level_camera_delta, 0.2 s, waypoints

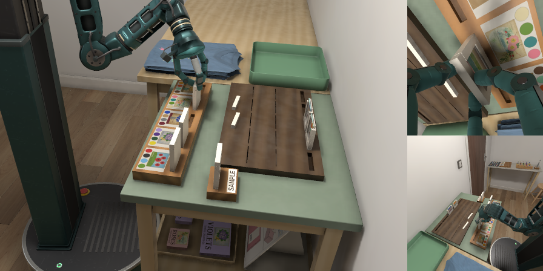R -6 543 1085, 23 97 -5, -35 13 93, 29, tips 0 -30 152, 6 4 147, -26 15 152. Base. Camera 649, 2 56 83, 100 -3 0

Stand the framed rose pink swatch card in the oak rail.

R500500499500500500497t500501499i491495492m500500499 B500500500
